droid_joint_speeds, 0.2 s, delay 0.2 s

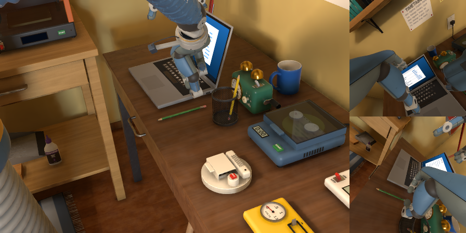R joints 102 11 42 73 -34 -24 -58, 762 -18 80, 14 -13 -98, 18 98 -11, 14, tips 29 46 176, 32 103 178, 10 70 120, -19 65 106. L joints 136 -8 1 94 5 -5 3, 810 197 281, 0 0 -100, -100 0 0, 154, tips 26 17 196, 37 -167 198, 7 -168 200, -22 -169 194. Torso joints 299. Camera 355 -1040 732, 26 79 -56, 93 -37 -9

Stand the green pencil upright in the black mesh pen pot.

[-0.09, 0.01, 0.07, -0.09, 0.04, -0.02, -0.09, 0.91, 0.000, 0.000, 0.000, 0.000, 0.000, 0.000, 0.000, 0.000, 0.000, 0.000, 0.000, 0.000, 0.01, 0.00, 0.00, 0.01, 0.00, 0.01, 0.00, 0.00, 0.000, 0.000, 0.000, 0.000, 0.000, 0.000, 0.000, 0.000, 0.000, 0.000, 0.000, 0.000, 0.000]
